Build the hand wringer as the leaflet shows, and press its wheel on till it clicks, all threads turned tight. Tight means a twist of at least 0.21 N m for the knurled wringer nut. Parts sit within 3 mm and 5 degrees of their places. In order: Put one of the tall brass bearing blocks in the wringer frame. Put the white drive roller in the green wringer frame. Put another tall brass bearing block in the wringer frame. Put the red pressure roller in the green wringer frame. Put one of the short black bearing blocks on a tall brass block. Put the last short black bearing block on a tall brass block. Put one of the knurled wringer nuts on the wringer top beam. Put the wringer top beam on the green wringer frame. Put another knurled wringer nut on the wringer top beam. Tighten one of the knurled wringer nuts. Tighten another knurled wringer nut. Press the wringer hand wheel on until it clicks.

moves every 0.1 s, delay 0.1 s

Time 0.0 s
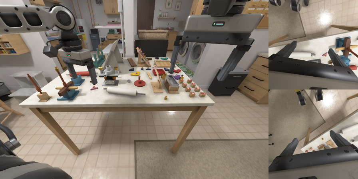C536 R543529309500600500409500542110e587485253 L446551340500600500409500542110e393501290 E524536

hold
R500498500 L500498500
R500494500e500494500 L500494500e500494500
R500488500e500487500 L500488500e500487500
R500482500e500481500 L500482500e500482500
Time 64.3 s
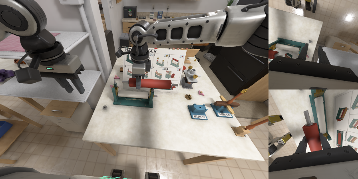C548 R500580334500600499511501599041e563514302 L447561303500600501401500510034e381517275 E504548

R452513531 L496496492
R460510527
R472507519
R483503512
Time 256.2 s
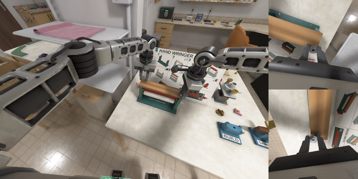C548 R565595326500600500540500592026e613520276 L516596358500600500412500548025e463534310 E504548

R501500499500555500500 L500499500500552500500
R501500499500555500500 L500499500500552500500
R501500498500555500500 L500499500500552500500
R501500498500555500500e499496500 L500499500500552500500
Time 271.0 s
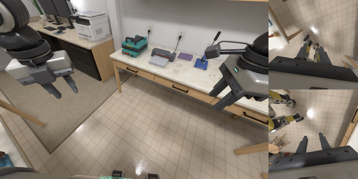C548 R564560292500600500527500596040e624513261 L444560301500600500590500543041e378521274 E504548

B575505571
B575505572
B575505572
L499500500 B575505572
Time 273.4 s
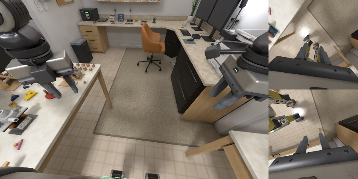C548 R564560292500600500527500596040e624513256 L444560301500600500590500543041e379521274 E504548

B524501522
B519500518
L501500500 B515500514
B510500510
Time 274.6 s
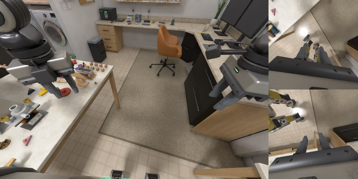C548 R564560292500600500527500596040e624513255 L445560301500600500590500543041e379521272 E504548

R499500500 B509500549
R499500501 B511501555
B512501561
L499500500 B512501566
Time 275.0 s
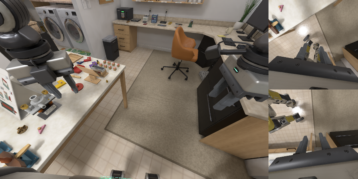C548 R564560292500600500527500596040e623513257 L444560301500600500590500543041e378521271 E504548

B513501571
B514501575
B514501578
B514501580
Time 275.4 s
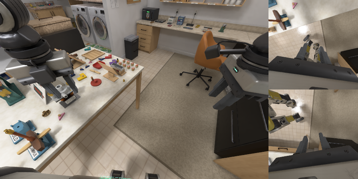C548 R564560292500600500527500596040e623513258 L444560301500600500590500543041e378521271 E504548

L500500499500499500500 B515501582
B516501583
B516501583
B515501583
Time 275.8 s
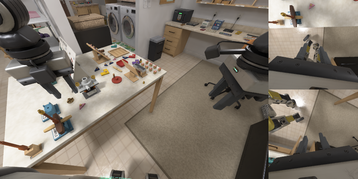C548 R564560292500600500527500596040e623513258 L444560301500600500590500544041e378521270 E504548

B514501582
B514501580
B514501576
B514501573
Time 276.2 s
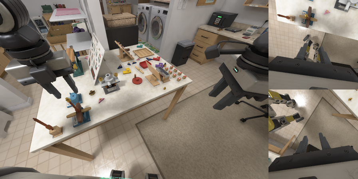C548 R564560292500600500527500596040e623513258 L444560301500600500590500544041e378521271 E504548

B513501569
B512501564
B511501559
L500500500 B510500553
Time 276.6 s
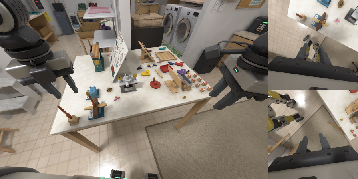C548 R564560292500600500527500596040e624513257 L444560301500600500590500544041e379521271 E504548

B508500546
B507500540
B506500533
B505500525
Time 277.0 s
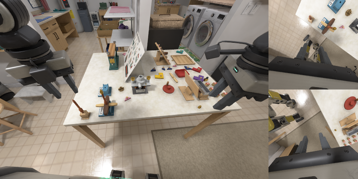C548 R564560292500600500527500596040e624513255 L444560301500600500590500544041e379521272 E504548

R501500499 L501500501500501500500 B503500517
B502500509
hold
hold
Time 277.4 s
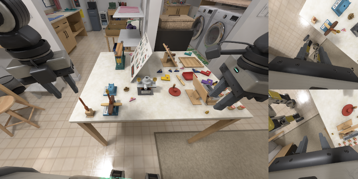C548 R564560292500600500527500596040e625513253 L445560301500600500590500543041e380521274 E504548

hold
hold
hold
R502507509501494498511
R504515521502488496500
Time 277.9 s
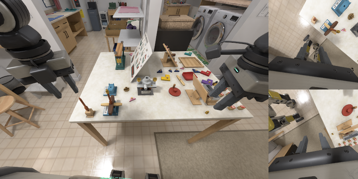C548 R564560292500600501526499597045e624513254 L445560301500600500590500543041e380521274 E504548

R505525536503480494500
R507532548504472491500
R508536554504468490500e486505530
R508537555505468490500e485505528
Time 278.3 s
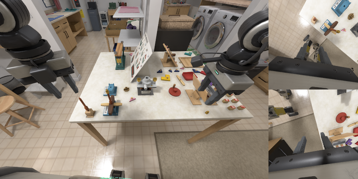C548 R567571309510599506492494600051e619515265 L445560301500600500590500543041e380521274 E504548

R508537556506468490500
R508537556506468490500
R508537556505467490500
R507537556505467490500
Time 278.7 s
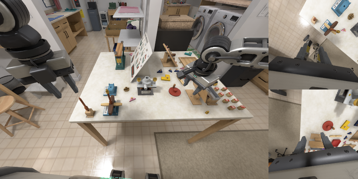C548 R571588333518596520446493584051e613520277 L445560301500600500590500543041e380521274 E504548

R507536556506468490500
R506536553506469490500e481514520
R504535540504477493500
R502532524503486496500
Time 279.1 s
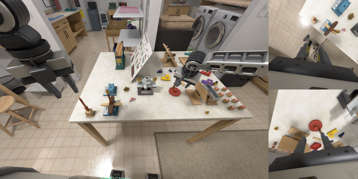C548 R574603356519592535414499551051e605526285 L445559301500600500590500543041e380521274 E504548

R501524510
R500514503
R500506501
R500502500
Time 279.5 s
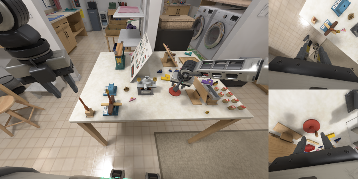C548 R574612360518591538410500544051e603530287 L445559301500600500590500543041e380521274 E504548

hold
hold
hold
R503509503500500500488
R507519506500501500500
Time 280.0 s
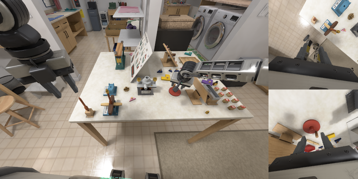C548 R574613360518591538410500544051e602531287 L445559301500600500590500543041e380521274 E504548

R509528510500502500500
R510533512500502500500
R509530511
R506523509
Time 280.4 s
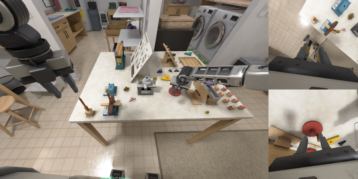C548 R578625364519591537411500546039e598539290 L445559301500600500590500543041e380521274 E504548

R503516507
R502510504
R501504502
hold
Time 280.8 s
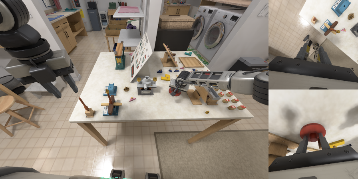C548 R580631367519591538411500546039e595543291 L445559301500600500590500543041e380521274 E504548

R500500500
R500500500500500500462
hold
hold
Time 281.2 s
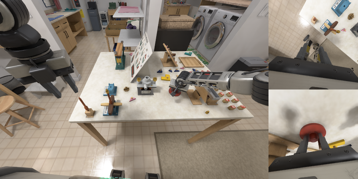C548 R580631367519591538411500546025e595543291 L445559301500600500590500543041e380521274 E504548

hold
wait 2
R500493500
R500483500
R499470499
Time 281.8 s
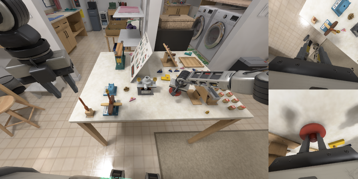C548 R580628367519591537411500546025e596541290 L445559301500600500590500543041e380521274 E504548

R496461495499501501500
R485456483495506509500
R475455470490511517500
R470455463488513521500
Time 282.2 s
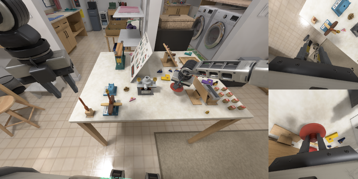C548 R574610360510595530416492554025e603531286 L445559301500600500590500543041e380521274 E504548

R467455462488513521500
R466456461488514521500e516482484
R466456461487514522500
R466455461487513522500
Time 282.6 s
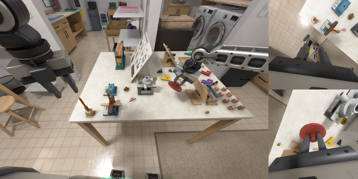C548 R560592343484598514433479572025e611524279 L445560301500600500590500543041e380521274 E504548

R466455461487513522500
R466454462488514522500
R466454463488514522500
R466453463487513522500
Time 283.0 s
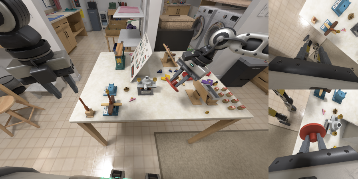C548 R545572327455589503457475587025e617522271 L445560301500600500590500543041e380521274 E504548

R466452463487513522500e511494481
R466452464487514522500
R467452464487514522500
R467451464487514522500
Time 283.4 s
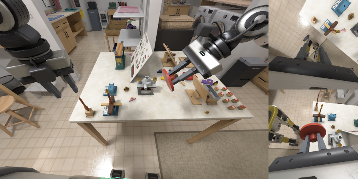C548 R531551311429571500482482597025e622520262 L445559301500600500590500543041e380521274 E504548

R468452466488513522500
R471456469489512520500
R476462474490510517500
R483472481493507512500
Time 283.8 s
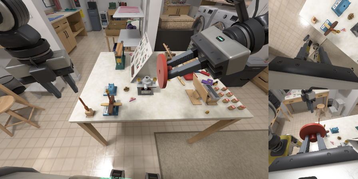C548 R518533298413549505503496600025e625520255 L445559301500600500590500543041e380521274 E504548

R490483489496505508500
R495492495
hold
hold
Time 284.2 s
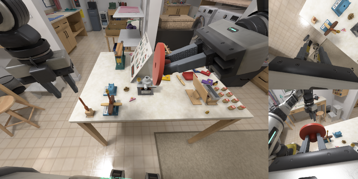C548 R515528295410543507508500600025e625519254 L445559301500600500590500543041e380521274 E504548

hold
B499500502
B495500510
R500500500 B489500521
B483500533
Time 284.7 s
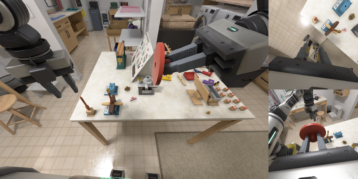C548 R515528295410543507508500600025e625519254 L445559301500600500590500543041e380521273 E504548

B477499543
L499500499 B473498552
B469498560
B465498567
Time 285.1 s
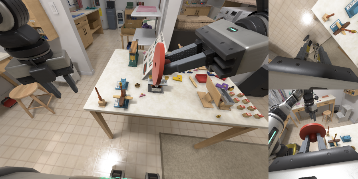C548 R515528295410543507508500600025e625519254 L444559301500600500590500543041e380521273 E504548

R499499500 L499500499 B462498572
R499499499 B461497576
B460497578
B460497578
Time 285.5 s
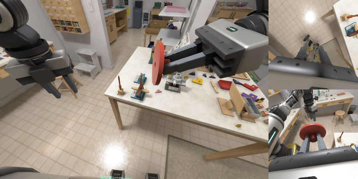C548 R515528295410543507508500600025e625519254 L444559301500600500590500543041e380521273 E504548

B460497577
B462497575
B464498570
B467498564
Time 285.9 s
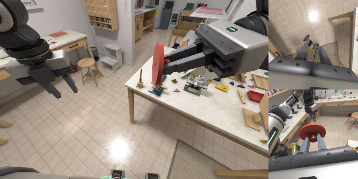C548 R515528295410543507508500600025e625519254 L444559301500600500590500543041e380521273 E504548

B471498557
B475499548
L501500501 B480500539
B486500528
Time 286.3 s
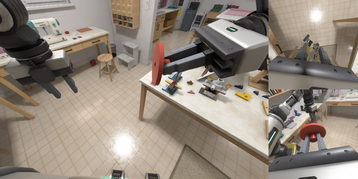C548 R515528295410543507508500600025e625519254 L444559301500600500590500543041e380521273 E504548

R501500501 L501500501 B491499517
R502500501 B497500507
B504500505
B512500511
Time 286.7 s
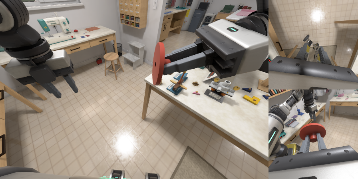C548 R515528295410543507508499600025e625520254 L444559301500600500590500543041e380521274 E504548

B520500520
B528501528
B536501536
B542502543
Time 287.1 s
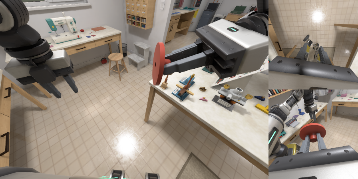C548 R515528295410543507508500600025e625520254 L444559301500600500590500543041e380521274 E504548

B548502549
R499500501 B554503554
B559503559
L499501501 B563504563
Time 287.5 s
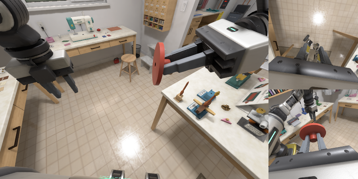C548 R515528295410543507508500600025e625519254 L444559301500600500590500543041e380521274 E504548

B566504567
B569504570
L499500500 B570505571
B571505572
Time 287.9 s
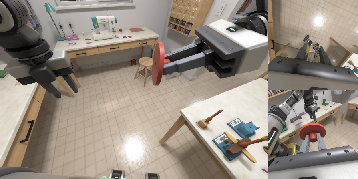C548 R515528295410543507508500600025e625519254 L444559301500600500590500543041e379521273 E504548

B571505572
B570505571
B568504568
B565504565
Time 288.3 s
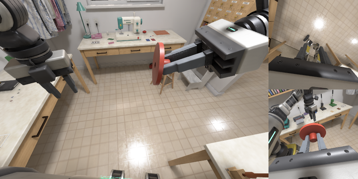C548 R515528295410543507508500600025e625519254 L444559301500600500590500543041e379521273 E504548

L500500499 B561504562
B556503558
B551502552
B546502546
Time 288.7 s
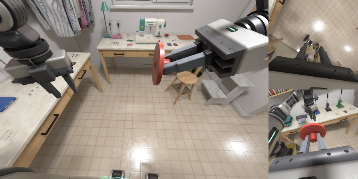C548 R515528295410543507508500600025e625519254 L444559301500600500590500543041e380521273 E504548

B539502539
L500500500 B532501532
B524500525
B517500517
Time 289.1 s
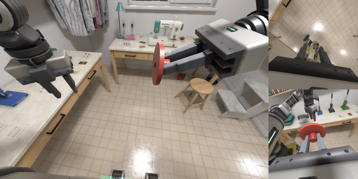C548 R515528295410543507508500600025e625519254 L444559301500600500590500543041e380521273 E504548

R501499498 B509500509
B503500502
B502500496
B506500492
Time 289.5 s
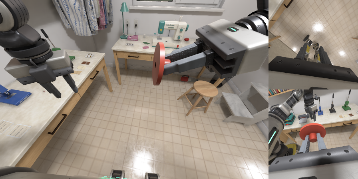C548 R515528295410543507508500600025e625519254 L444559301500600500590500543041e380521274 E504548

L501500501 B510500488
B514500485
B517499481
B520499477
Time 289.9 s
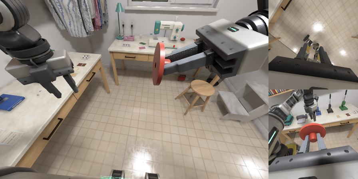C548 R515528295410543507508500600025e626519254 L445559301500600500590500543041e380521274 E504548

R501500501 B523499472
L500500501 B526500469
B529500465
B532499462
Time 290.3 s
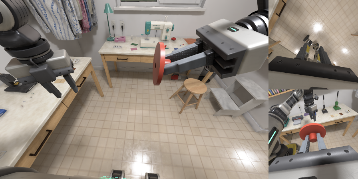C548 R516528295410543507508500600025e625520254 L445559301500600500590500543041e380521274 E504548

B535498458
B538498454
B541498451
R500500500 B544498448
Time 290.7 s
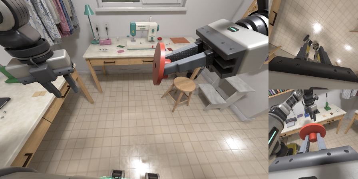C548 R516528295410543507508500600025e625520254 L445559301500600500590500543041e380521274 E504548

B546498445
L501500501 B549498442
R501500500 B551497439
B554496436
